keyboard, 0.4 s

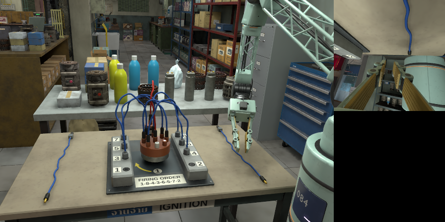R 342 547 1055, -13 50 -85, 99 1 -15, 25. Base. Camera 655, 1 35 94, 100 -3 0

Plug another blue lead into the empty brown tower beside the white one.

> d52 f8 s59 i4 q14
